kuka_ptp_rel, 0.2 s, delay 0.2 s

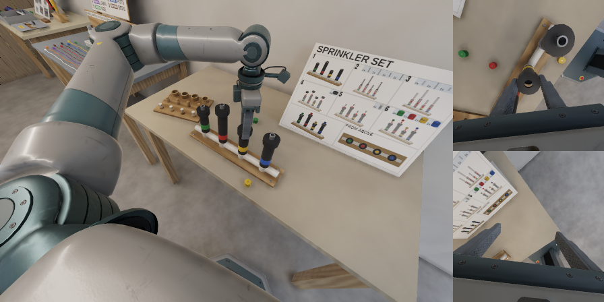R joints 143 39 -128 81 -53 97 -94, 603 -347 419, 0 0 -100, -83 -55 0, 128. L joints 98 42 -89 117 98 -93 15, 530 185 159, 0 0 -100, -87 -50 0, 50. Torso joints 639. Base. Camera 123 37 559, 56 31 -77, 48 -88 0

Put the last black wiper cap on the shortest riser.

L: PTP_REL {A1 -0.25, A2 0.10, A3 -0.11, A4 0.16, A5 -0.29, A6 0.17, A7 0.04}
L: GRIP(44.2)
